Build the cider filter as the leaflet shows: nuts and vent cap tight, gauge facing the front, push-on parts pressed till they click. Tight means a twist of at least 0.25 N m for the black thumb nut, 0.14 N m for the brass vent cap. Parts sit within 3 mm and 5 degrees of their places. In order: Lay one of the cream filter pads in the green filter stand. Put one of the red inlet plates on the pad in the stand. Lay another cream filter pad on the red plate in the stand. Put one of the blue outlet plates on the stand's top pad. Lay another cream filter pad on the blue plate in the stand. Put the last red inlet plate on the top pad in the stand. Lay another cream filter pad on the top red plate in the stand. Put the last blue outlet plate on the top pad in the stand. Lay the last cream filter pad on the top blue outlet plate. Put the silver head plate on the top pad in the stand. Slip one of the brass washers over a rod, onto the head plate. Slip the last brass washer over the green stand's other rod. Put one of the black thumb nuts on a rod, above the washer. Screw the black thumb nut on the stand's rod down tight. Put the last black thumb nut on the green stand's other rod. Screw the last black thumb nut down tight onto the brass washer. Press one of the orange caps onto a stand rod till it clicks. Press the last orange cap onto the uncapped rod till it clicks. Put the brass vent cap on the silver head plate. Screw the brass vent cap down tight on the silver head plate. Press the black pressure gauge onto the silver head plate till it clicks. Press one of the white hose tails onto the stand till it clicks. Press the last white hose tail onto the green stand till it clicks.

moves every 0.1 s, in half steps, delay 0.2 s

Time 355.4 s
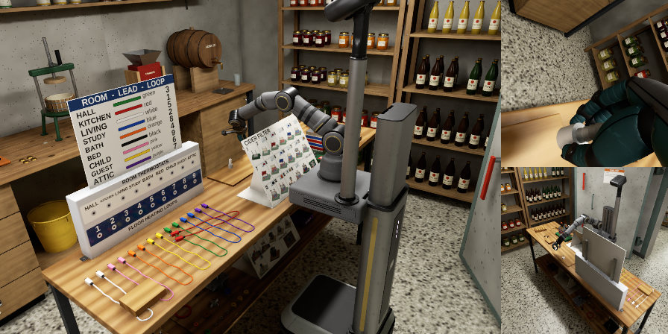C525 R491676701519598500497501600014t512527604i520555605m505553605e543599631

R534352546500432504500e596432509
R560362539500428504500e610432503
R584378527500426504500
R612408511502426504500
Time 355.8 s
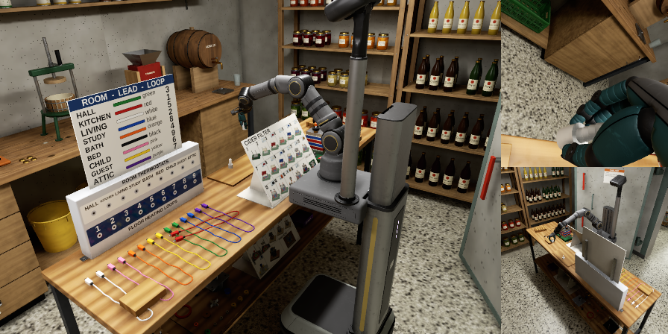C525 R495651709515599507458500591014t512527604i520555605m505553605e558587633

R634440497502428504500
R646480482500436502500
R650510470500448502500
R648538462498466502500
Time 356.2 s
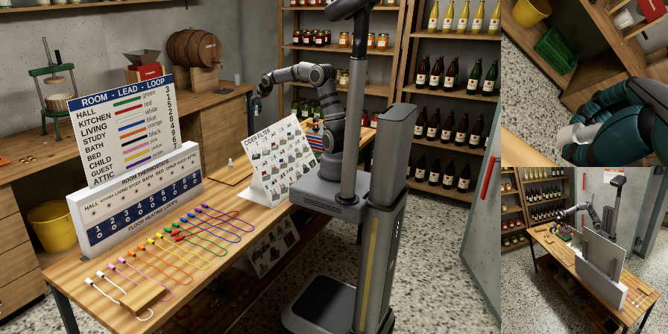C525 R515639710509599513425498566014t512527604i520555605m505553605e579577628

R644556456498480502500
R641572451
R635580449
R631588447
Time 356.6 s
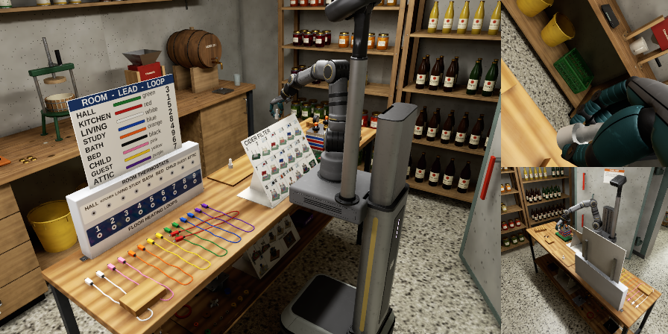C525 R540646704506599515415497552014t512527604i520555605m505553605e587573617

R625592447498500498500
R621598447
R615602449
R603602453
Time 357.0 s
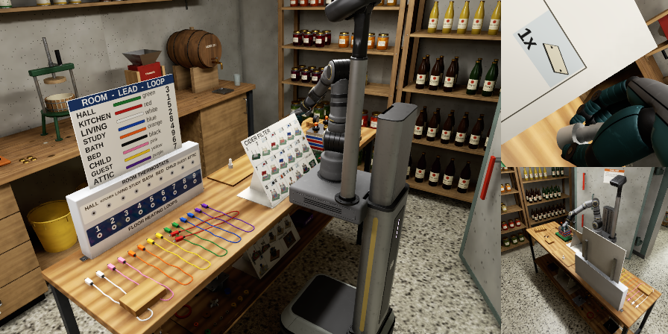C525 R561662695506599515415497553014t512527604i520555605m505553605e588572613

R586596459
R562578469
R540556478e542512526
R520530490
